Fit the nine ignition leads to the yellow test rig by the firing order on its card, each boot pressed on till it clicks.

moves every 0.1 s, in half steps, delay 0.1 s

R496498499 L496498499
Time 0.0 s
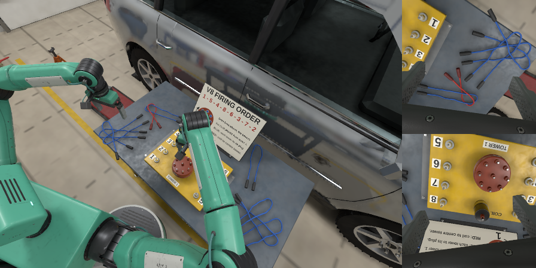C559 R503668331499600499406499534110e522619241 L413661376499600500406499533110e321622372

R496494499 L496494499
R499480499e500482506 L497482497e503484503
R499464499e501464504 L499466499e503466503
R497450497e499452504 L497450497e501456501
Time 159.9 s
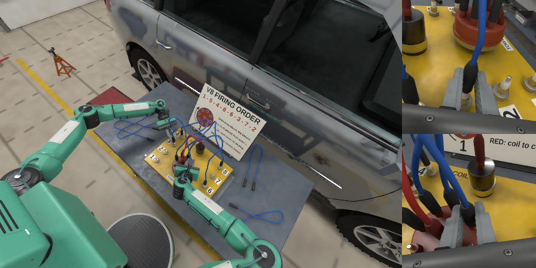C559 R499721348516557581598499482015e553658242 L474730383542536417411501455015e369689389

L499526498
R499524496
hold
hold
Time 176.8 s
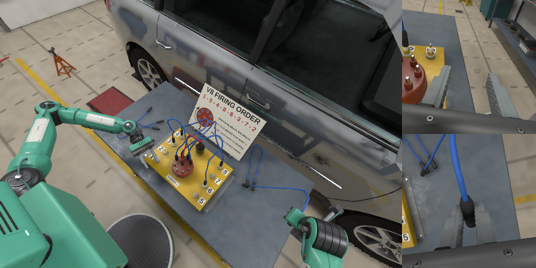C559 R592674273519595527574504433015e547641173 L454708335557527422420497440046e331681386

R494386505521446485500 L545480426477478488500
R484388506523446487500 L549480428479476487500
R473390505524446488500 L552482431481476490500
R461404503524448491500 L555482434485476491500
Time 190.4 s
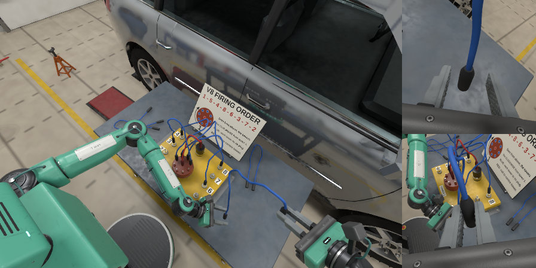C559 R561627274457559569583494556015e545644167 L542716279587548487494484401046e436674358

L503500500
hold
L496498498500500500460
L496498498500500500460
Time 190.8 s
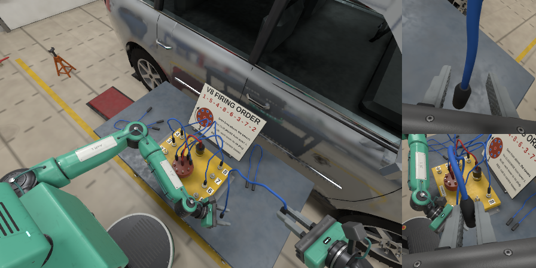C559 R561627274457559569583494556015e545644167 L544717279587548487494484401046e437675357

L497498500500500500460
L497498500500500500477
hold
hold
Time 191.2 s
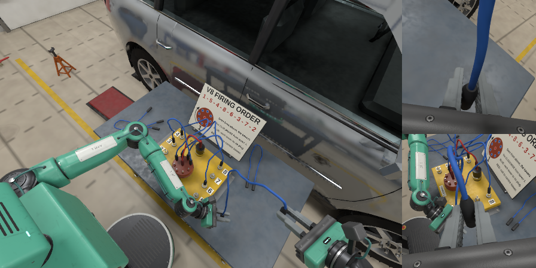C559 R561627274457559569583494556015e545644167 L544717279587548487495484401015e437675357

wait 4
L496498501
hold
hold
hold
R488498505 L494480502
R480500511e500490503 L491458508500498500500
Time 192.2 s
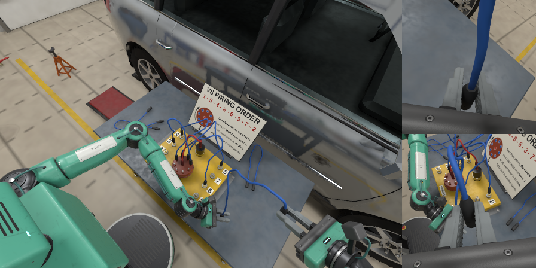C559 R561627274457559569583494556015e545644167 L543717279587548487495484401015e437675357

R466502525 L484436521503490500500
R454504538 L474424537505482503500
R446506547 L461428553509470514500
R441504551 L453438565512458524500
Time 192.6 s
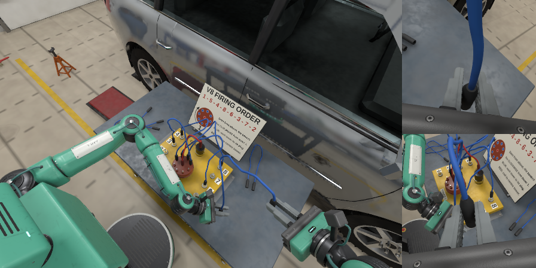C559 R555628279457559569583494556015e545643168 L541705284587549494501486401015e436666360

R441504551 L445456569514454530500
R443504550 L441470567512454534500
R440504553e507480528 L437484568510452534500
R435504556e507476531 L432492572507450528500
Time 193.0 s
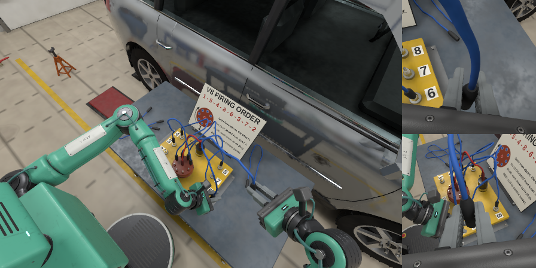C559 R544629290457559569583494556015e547641172 L530695298573564524533498406015e436650359

R430504560e508476535 L427502578507446515500
R429504564e509474542 L425510582506444501500
R436506558e509478542 L428520583510446487500
R449508548501498502500e508484538 L431528580515448477500
